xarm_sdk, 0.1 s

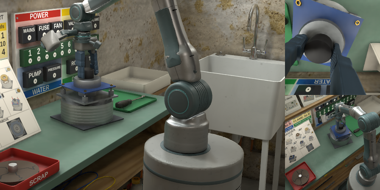R 514 -148 191, 0 0 -100, 38 93 0, 54. Base. Camera -357 1470 632, 34 -90 -27, -93 -36 4
arm.set_servo_cartesian([514.1, -148.3, 191.5, 179.9, 0.1, 157.9])
arm.set_gripper_position(510)
base.move(0.0, 0.0, 0.0)

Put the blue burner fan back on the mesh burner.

arm.set_servo_cartesian([514.3, -147.9, 185.6, 180.3, 0.1, 157.9])
arm.set_gripper_position(418)
